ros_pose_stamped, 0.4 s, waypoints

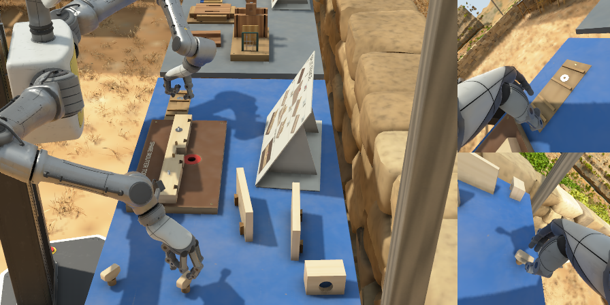R 341 -652 854, 0 0 -100, 75 -67 0, 33, tips 15 26 134, 26 75 136, 7 75 135, -11 44 71. L 458 227 844, 1 -1 -100, 82 -58 1, 20, tips 16 -26 122, 17 -76 123, 7 -47 80, -11 -44 71. Camera 227 -1806 1923, 16 82 -54, 98 -20 -1
right_pose: {position: {x: 0.3411, y: -0.6523, z: 0.8542}, orientation: {x: -0.913, y: -0.408, z: 0.001, w: 0.001}}
right_gripper: {position: 0.0328}
right_thumb: {thumb_x: 0.0146, thumb_y: 0.0262, thumb_z: 0.1340}
right_index: {index_x: 0.0257, index_y: 0.0751, index_z: 0.1356}
right_middle: {middle_x: 0.0073, middle_y: 0.0754, middle_z: 0.1352}
right_ring: {ring_x: -0.0110, ring_y: 0.0439, ring_z: 0.0709}
left_pose: {position: {x: 0.4579, y: 0.2270, z: 0.8441}, orientation: {x: 0.888, y: 0.460, z: 0.002, w: 0.007}}
left_gripper: {position: 0.0197}
left_thumb: {thumb_x: 0.0156, thumb_y: -0.0256, thumb_z: 0.1219}
left_index: {index_x: 0.0171, index_y: -0.0759, index_z: 0.1233}
left_middle: {middle_x: 0.0069, middle_y: -0.0471, middle_z: 0.0801}
left_ring: {ring_x: -0.0109, ring_y: -0.0438, ring_z: 0.0714}

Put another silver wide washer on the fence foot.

right_pose: {position: {x: 0.3408, y: -0.6523, z: 0.8542}, orientation: {x: -0.913, y: -0.408, z: 0.001, w: 0.001}}
right_gripper: {position: 0.0332}
right_thumb: {thumb_x: 0.0144, thumb_y: 0.0265, thumb_z: 0.1340}
right_index: {index_x: 0.0256, index_y: 0.0751, index_z: 0.1356}
right_middle: {middle_x: 0.0073, middle_y: 0.0760, middle_z: 0.1354}
right_ring: {ring_x: -0.0110, ring_y: 0.0440, ring_z: 0.0709}
left_pose: {position: {x: 0.4740, y: 0.3330, z: 0.8167}, orientation: {x: 0.796, y: 0.606, z: -0.001, w: -0.002}}
left_gripper: {position: 0.0195}
left_thumb: {thumb_x: 0.0151, thumb_y: -0.0258, thumb_z: 0.1217}
left_index: {index_x: 0.0168, index_y: -0.0759, index_z: 0.1233}
left_middle: {middle_x: 0.0069, middle_y: -0.0471, middle_z: 0.0802}
